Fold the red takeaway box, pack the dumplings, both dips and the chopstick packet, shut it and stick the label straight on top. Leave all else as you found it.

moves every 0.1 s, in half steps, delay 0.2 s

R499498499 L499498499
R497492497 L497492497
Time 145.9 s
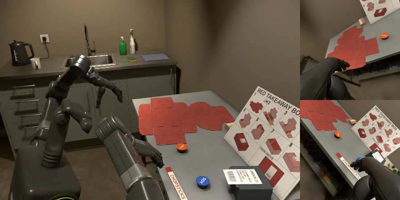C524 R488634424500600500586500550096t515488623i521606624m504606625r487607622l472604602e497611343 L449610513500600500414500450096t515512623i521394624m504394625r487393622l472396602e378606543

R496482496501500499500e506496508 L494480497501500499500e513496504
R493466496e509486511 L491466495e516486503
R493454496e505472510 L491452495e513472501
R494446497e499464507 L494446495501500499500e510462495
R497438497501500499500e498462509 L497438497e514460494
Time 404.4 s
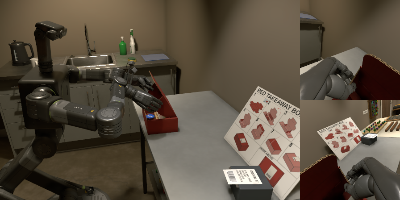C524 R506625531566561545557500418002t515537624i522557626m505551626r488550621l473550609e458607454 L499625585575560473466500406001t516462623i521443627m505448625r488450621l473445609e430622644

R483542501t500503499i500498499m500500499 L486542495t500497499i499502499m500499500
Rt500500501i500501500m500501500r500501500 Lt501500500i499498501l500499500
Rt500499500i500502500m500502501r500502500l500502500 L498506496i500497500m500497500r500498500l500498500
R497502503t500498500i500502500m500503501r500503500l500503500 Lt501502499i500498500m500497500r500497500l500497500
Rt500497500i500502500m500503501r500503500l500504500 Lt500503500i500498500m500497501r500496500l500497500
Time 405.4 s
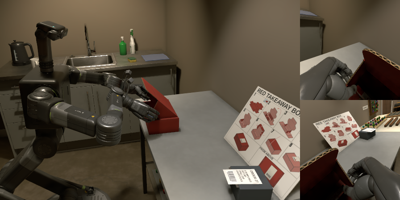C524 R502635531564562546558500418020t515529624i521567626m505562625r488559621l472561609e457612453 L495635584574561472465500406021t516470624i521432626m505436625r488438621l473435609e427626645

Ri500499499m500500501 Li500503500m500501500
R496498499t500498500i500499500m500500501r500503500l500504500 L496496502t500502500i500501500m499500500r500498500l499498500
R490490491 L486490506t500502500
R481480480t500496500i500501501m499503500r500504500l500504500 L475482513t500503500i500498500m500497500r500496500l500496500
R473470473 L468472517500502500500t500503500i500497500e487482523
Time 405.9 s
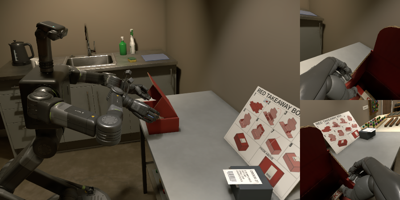C524 R502635530564562546558500419026t515527624i521568625m505567625r488567622l472569609e456612452 L495634585574562472465500406025t515473624i521433625m504433625r488433621l472431609e427626645

R469464472500498500500i500502500m500502500r500503500 L463464517t500503500m500498500r500497500l500497500
R465454471t500496500i500504500m500504500r500504500l500504500 L458452519t500504500i500496500m500496500r500496500l500496500
R465448471t500497500i500503500m500503500e492472473 L457450518m500497500
R473462479e495476485 L469462513
hold
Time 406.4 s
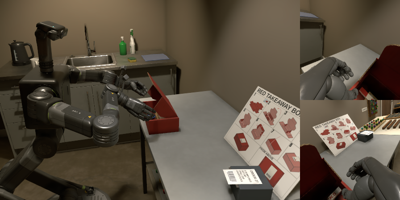C524 R495627524563562546559500419034t515522624i521571626m504572625r488572622l473574609e454607446 L487627589573562471464500407034t515477624i521429625m504429625r488428621l473426609e424621651

hold
hold
L499498499
hold
R496496499 L497496497
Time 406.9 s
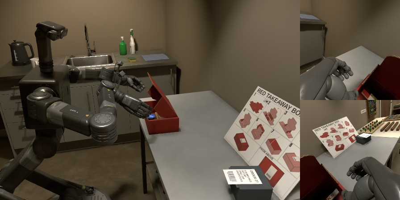C524 R493624522563562546559500419036t515521624i521572626m504573625r488573622l473576609e454606445 L484624590573562472464500407036t515479624i521427625m504428625r488427621l473425609e424621651

hold
R499496499
hold
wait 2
R497472506490492491500t500498500i500502500m500502500r500501500l500501500 L507496520506514500500t500503500i500498500m500498500r500498500l500498500
R496446510479482484500r500502500l500502500 L516496542513526498500m500497500
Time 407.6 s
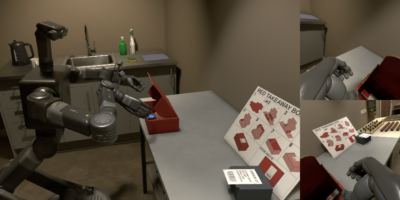C524 R493623522563562546559500419036t515521624i521572626m504573625r488573622l473576609e454606445 L484623590573562472464500407036t515479624i521427625m504428625r488427621l473425609e424621651

R495428514472476480500t500497500i500503500m500503500r500502500l500502500 L521496557517534499500t500504500i500496500m500496500r500496500l500496500
R495430514469476480500r500502500e500446497 L520496556517536499500t500502500i500498500m500498500r500498500l500498500e411466568
R497430516469478480500t500497500i500503500m500502500r500502500l500502500e500444497 L521494554517538499500t500504500i500496500m500496500r500496500l500496500
R497434516472478480500m500502500r500502500l500502500e497450494 L522494553518536498500t500502500i500498500m500498500r500498500l500498500
R497438519472476480500t500497500i500503500m500503500r500503500l500503500e494458497 L521494549518536498500t500505500i500495500m500495500r500495500l500496500
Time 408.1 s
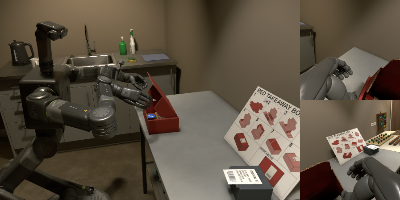C524 R493610525565562544569477431042t515518624i521575626m504576625r488576622l473578609e454595445 L488623600566565462443510418043t515482624i521424625m504424625r488423621l473421609e406614666

R497444521472476480500e494462497 L520496543518536498500t500502500i500498500m500498500r500498500l500498500
R494450527472476480500t500497500i500502500m500502500r500503500l500503500e496462502 L520496537517536499500t500505500i500495500m500495500r500495500l500496500
R493456534472476480500 L521500530517536499500t500502500i500498500m500498500r500498500l500498500
R493464540472478480500 L522500526515536498500t501505500i500495500m500495500r500495500l500496500
R495470544472478480500 L524502522517536496500t501502500i500498500m500499500r500498500l500498500
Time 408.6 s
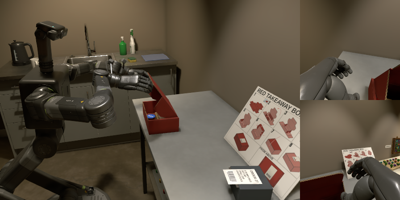C524 R492597531566562542575451455049t514515624i521579626m504579625r488580622l473582609e453585445 L494623610553571454422521442055t514488624i521418625m504418625r487417621l473416609e392608673

R492478550472476480500 L528504517518536498500t500505500i500495500m500496500r500495500l500496500
R491482554472476480500e507476525 L529508513517534499500t500502500i500498500m500498500r500498500l500498500
R490490561472476480500e509472535 L531508507517536499500t500505500i500495500m500495500r500496500l500496499
R490494564472476480500 L531510504517536499500t500502500i500498500m500498500r500499500l500499500
R490498567472476480500 L534510501518536498500t500505500i500496500m500495500r500495500l500496499
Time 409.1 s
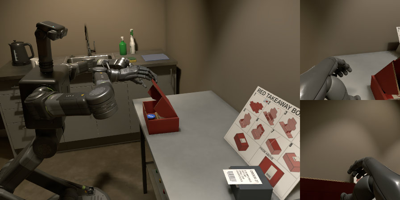C524 R491591545569561540570430487050t514514624i521579626m504579625r488580622l473582609e455579451 L501626615538578450408529475065t515493624i521413625m504413625r487412621l473410609e392606673

R492498566472476480500 L535512497518536498500t500503500i500498500m500498500r500498500l500498499
R492498566472478480500e508476539 L536514490518536498500t500505500i500495500m500495500r500495500l500496498
R492500563472478480500t501503500i500497500m500497500r500497500l500497500 L536516487517536499500t500502500i500498500m500498500r500498500l499497499
R503510557479482481500t501505500m500499500 L533518484518536498500t500505500i500496500m500495500r500495500l499494498e554510473
R516518547488488484500t500503500m500498500r500498500l500497500 L532516483517536496500t500503500m500497500r500497500e555508469
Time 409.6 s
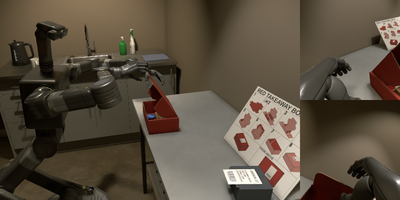C524 R489591562571559538557420519050t515514624i521579626m504579625r488580622l473582609e457574461 L510630614524585452405531508076t515499624i521407625m504407625r487407621l473408608e403607669

R530532535498494487500t500505500i500494500m500495500r500495500l500494500 L530518479517536496500t500505500i500495500m500495500r500495500l500495498
R537536525504498487500t500504500r500495500l500494500 L530520476517536499500t500502500i500497500m500498500r500498500
R536534520507498490500t500504500i500494500m500495500r500495500l500494500 L528520472518536498500t500505500i500495500m500495500r500495500l500496498
R530524514505498491500t500504500i500494500m500495500r500495500l500495500 L527518468518536498500t500503500i500498500m500497500r500497500
R516512506t500504500i500494500m500495500r500495500l500495500 L525522463518536498500t500505500i500496500m500495500r500495500l499496498
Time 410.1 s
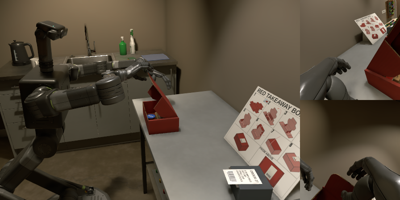C524 R496597571575553540546415525037t515520624i521572626m504573625r488574622l473574609e461580468 L517635610512590458412529537087t515504624i521402625m504403625r487402621l473402605e417610660

R503504500504500496500t500504500i500494500m500495500r500495500l500495500 L523526456517536499500l499498499
R493504496509502487500t500504500i500494500m500495500r500495500l500495500 L524530446517536499500t500505499i500495499m500495500r500495500l499496498
R488510495516502474500t500504500i500494500m500495500r500495500l500496500e508536512 L525534434517534499500
R486514495518500465500t500504500i500494500m500495500r500495500l500496500 L516534426513522498500l500498499
R486514495520500464500t500505500i500493500m500495500r500495500l500496500 L502530426507510498500
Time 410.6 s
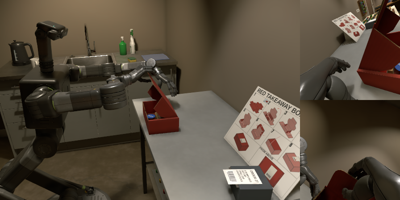C524 R499600573579545542539411521023t515526624i521563626m504566625r488566622l473567609e462587470 L523642601502595469429523566096t515511623i522395625m504396626r487395622l472397603e432611645

R483516495520500464500t500505500i500498500m500495500r500495500l500496500 L483520447e500508500
R484516497520500464500t500505500i500500499m500494500r500494500l500496500 L475508471
R484518497520500464500t499500500m500494500r500494500l499496500e504546525 L478502491500500500500
R486518498520500464500t500499500m500494500r500494500l499496500e501544531
R484522497520500464500m500494500r500494500l500496500e500544533 Li500499500
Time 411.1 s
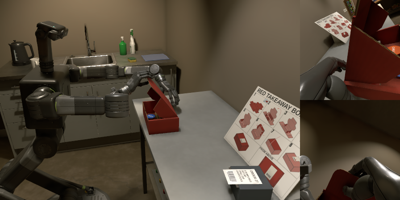C524 R496603572588508547507400504012t515531625i521561626m504556626r488557622l473560609e464599474 L521648588501596473434520572096t515512623i521395625m504394626r487394621l472396602e433612643

R487526496520500464500t502514496i500493498m500498498r500497500l501500500
R490530496521500465500t503527491i499488496m501497497l501499500e496562531
R491530498520500466500t504536485i499484494m501495496l500497499e491572524
R496536496t504532486l500496499e488570510
R498538496504500498500m500494497r500499500l500495499e486560495 Li501502501
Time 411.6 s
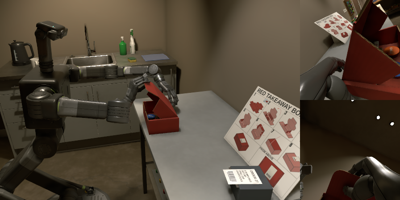C524 R492608572586478546480402490004t515534624i521556624m504551623r488552622l473562610e463612481 L521648588500596473434520572096t515512623i520393624m504394626r487394621l472396602e433613643

R498538496495500517500t504526488m500491496r500498499
R498536496487500529500t502517493i499491497m500492496r500495498l500498500 Li501502501
R503536494482500535500t500504499i500496499m501496498r500497499l500501500 Li502503501
R505536494481500539500t500498501i500499500m501498499r501498499
R507536493481500539500t500497500i500500499m501498499r501498499l500503500e500490470 Li503504502
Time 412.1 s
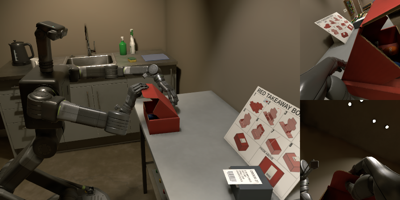C524 R490617571587487547488401495000t515542622i521555624m504555625r487555623l473558609e461619477 L521648588500596473433520572096t515512623i519392623m504394626r487394621l472396602e433612643

R504530493480500536500t500498500i500501500m500499499r501499499l500503500 Li504504502
R504520493487500526500t500499499i500503500m500499499r500499499l500503500 Li504505502
Rt500500499i500503500m500498498r501499499l500503500
R510510498r501497498 Li505506502
Rm500495498r501496498l500501500 Li505507503
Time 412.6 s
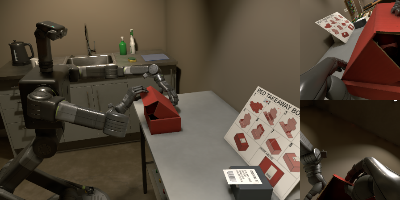C524 R489622570587512547510401506008t515535623i521557624m505559626r487559624l473562609e461617472 L521648588501596473433520571096t515512623i519392623m504394626r487394621l472396602e433612643

Ri500499500r500495498
Rt500499501i500502501m499499500r500496498l499495500 Li505507503
Rt501502500i500501500m499498499l499494500
R506514500495504512500t501502500m500499499r500498499l499496500 Li505508503
R501524501491510522500t500499501i500502501m500501500r500500499l500502500 Li505508503
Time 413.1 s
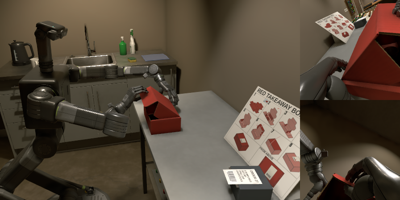C524 R489623570587512547510401506010t515534623i521559625m504560625r488560622l473561609e461618473 L521647588501596473433520571096t515512623i520393623m504394626r487394621l472396602e433612643

R497534506486516530500t500492501i500508501m500505500r500506500l500509500
R498538509486516533500t500496501i500505501m500501500r500502499l500507500e500512524 Li505508503
R500540508485512535500t500492500i500509500m500504500r500505499l500510500e501508520
R502540507485508535500t500498500i500503500m500500501r500501499l500504500e501504511
R507544501485506538500t501494499i500507500m500505501r500506499l500507500e499504501
